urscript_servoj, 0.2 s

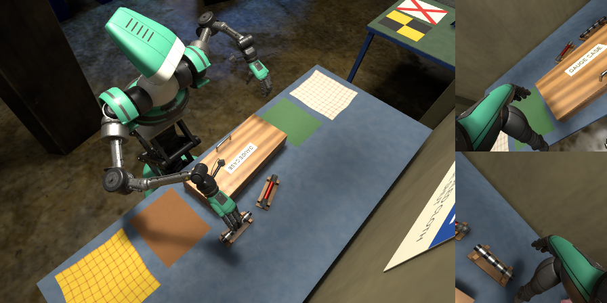R joints 78 38 -55 91 45 -79 32, 646 -165 1012, 11 -8 -99, 98 16 10, 96, tips 15 -12 123, 21 106 124, 4 106 125, -13 107 122, -28 104 102. L joints 91 130 -58 143 104 -67 18, 300 380 1073, 0 0 -100, -100 0 0, 96, tips 15 12 123, 21 -106 124, 4 -106 125, -13 -107 122, -28 -104 102. Torso joints 235. Base. Camera 940 -485 2069, -39 41 -82, 71 71 2
servoj([1.3564, 0.6553, -0.9647, 1.5856, 0.7873, -1.3703, 0.5584]) # right
rq_move(0) # right
set_thumb([0.015, -0.012, 0.123]) # right
set_index([0.021, 0.106, 0.124]) # right
set_middle([0.004, 0.106, 0.125]) # right
set_ring([-0.013, 0.107, 0.122]) # right
set_little([-0.028, 0.104, 0.102]) # right
servoj([1.5866, 2.2698, -1.0125, 2.4933, 1.8075, -1.1628, 0.3110]) # left
rq_move(0) # left
set_thumb([0.015, 0.012, 0.123]) # left
set_index([0.021, -0.106, 0.124]) # left
set_middle([0.004, -0.106, 0.125]) # left
set_ring([-0.013, -0.107, 0.122]) # left
set_little([-0.028, -0.104, 0.102]) # left
set_torso([0.235])
set_base([0.000, 0.000, 0.0000])

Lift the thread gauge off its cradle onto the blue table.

servoj([1.3448, 0.6644, -0.9272, 1.5659, 0.8413, -1.4394, 0.6381]) # right
set_base([0.000, 0.000, 0.0001])
